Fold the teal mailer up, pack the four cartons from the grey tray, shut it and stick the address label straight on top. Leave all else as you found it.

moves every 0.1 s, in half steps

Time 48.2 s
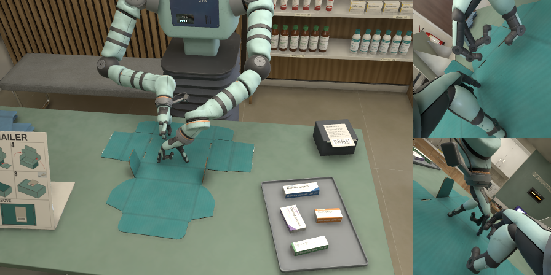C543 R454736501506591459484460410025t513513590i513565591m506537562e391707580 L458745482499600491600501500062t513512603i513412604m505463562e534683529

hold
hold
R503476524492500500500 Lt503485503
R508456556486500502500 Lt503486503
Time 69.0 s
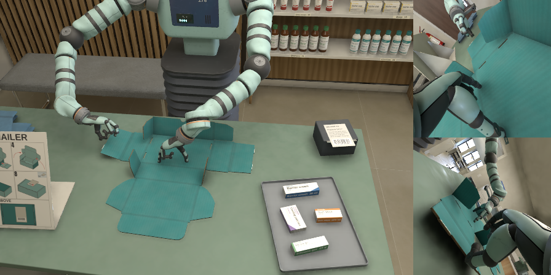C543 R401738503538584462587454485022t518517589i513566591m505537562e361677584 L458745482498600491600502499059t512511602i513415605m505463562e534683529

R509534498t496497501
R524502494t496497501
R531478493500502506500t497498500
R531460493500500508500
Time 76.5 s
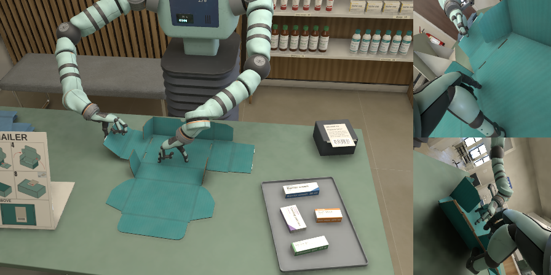C543 R410732502530588462591462483026t513513591i513566591m505537562e359670582 L458745482498600491600502499059t512511602i513415605m505463562e534683529

R547444489504500510500 Lt505494501
R559450487504500516500
R569458486506498524500
R574472486509498533500 Lt505495500
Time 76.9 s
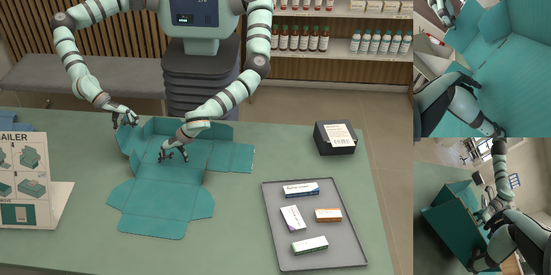C543 R420723500521591464594472482026t513513591i513566591m505537562e361656575 L458745482498600491600501499059t512511602i513415605m505463562e534683529

R578484485510500540500
R578496485511500550500
R574506486512500557500 Lt504496501
R562514484510500556500 Lt504495501
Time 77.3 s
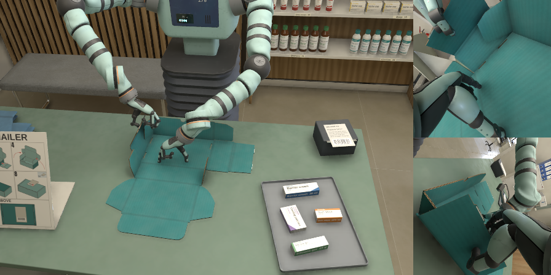C543 R436721498490595470598505482026t513513590i513566591m505537562e385629553 L458745482498600491600502499059t512511602i513415605m505463562e534683529

R549518485508502550500m501499500
R527512491504502531500
R509504495502500511500
hold
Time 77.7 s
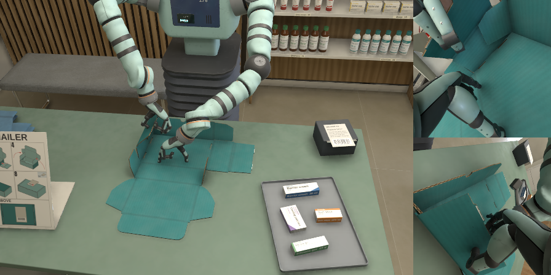C543 R444723496462589475592534483026t514512591i513566591m506537562e409620546 L458745482499600492600501499059t512510602i513414605m505463562e534682529

hold
Lt505495501
R499502499501500499500t499500500i500502500 L503522503
R483486502498500483500t499494504i500508505 L501494501
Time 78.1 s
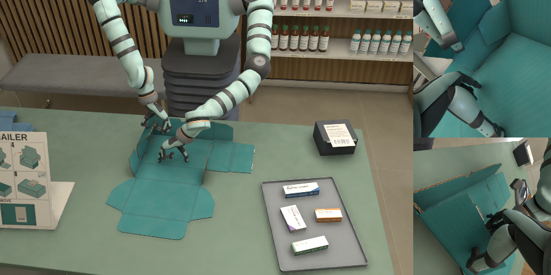C543 R443723496462589475592534483026t514513591i513566591m506537562e409620545 L458745482499600491600501499059t512510602i513414605m505463562e534682529

R464464506494500464500t497487510i500513511m499499501 L501456501t505494501i502512502
R456444514495502453500t496481512i500516513m499500500 L499410501t500500501
R455432522496504449500t497481507i500515507 L500382506t497504501i500491499
R484440521505506458500t499488502 L522390515497490508500t496505500i498486497e563448483
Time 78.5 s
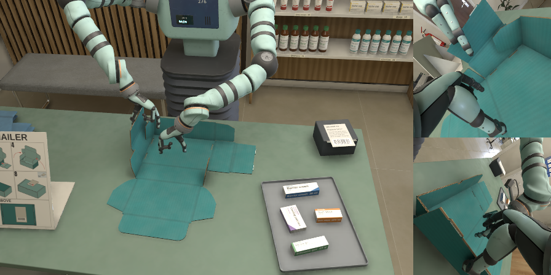C543 R437715497487595473598508481050t511497602i513583604m505536563e379626558 L458732481500600492600500500049t516506603i515426607m505463562e541674525

R525462512514508468500t502496501 L553410522496478520500i498488497
R577498497525508483500t503499501i500501500 L581442526496468528500i499495498
R611536482530506500500i500501500 L595468527494460535500
R596574483524504505500 L596480531494458538500i500496499
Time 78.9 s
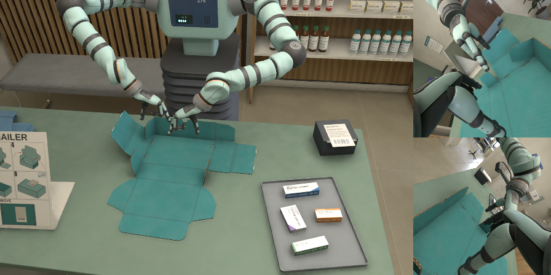C543 R450712498502599489597495475061t513489603i513589604m505536562e384633553 L472715486484597484595520523059t513510603i513415605m505463562e568671529

R557602491514502503500 L592482535496460537500
R521608499 L583486543494458535500e596566599
R501594504 L573492550492456532500e574594619
R495558507 L561508555488454528500
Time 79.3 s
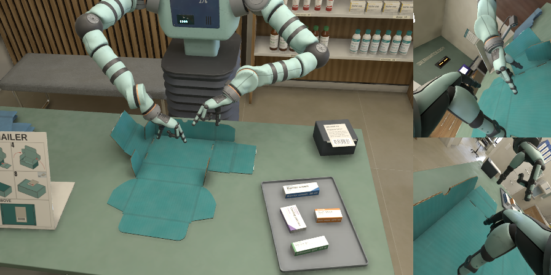C543 R458732496501600496596498474061t513489603i513589604m505536562e393649546 L489713493467591474578542546060t513510603i513412604m505463562e589684550

R498522504 L553522560483452523500
L548532561482448519500
L546536561484446518500
L539532557484452515500
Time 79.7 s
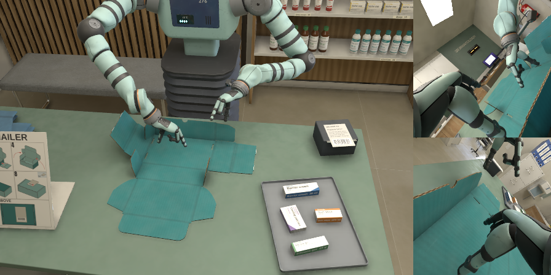C543 R458737497501600495596498473061t513489603i513589604m505536562e394652546 L502719506467579449545561565060t513510603i513412604m505463562e585711587

L531526548487460512500
L517516530493474507500
L507506513
hold
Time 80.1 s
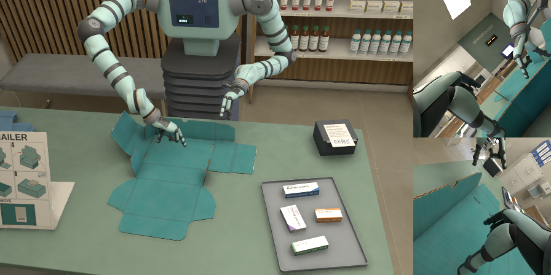C543 R457737497501600495596498473061t513489603i513589604m505536562e394652546 L506722513473574439529567569060t513510603i513412604m505463562e574719609

hold
hold
hold
R498496504
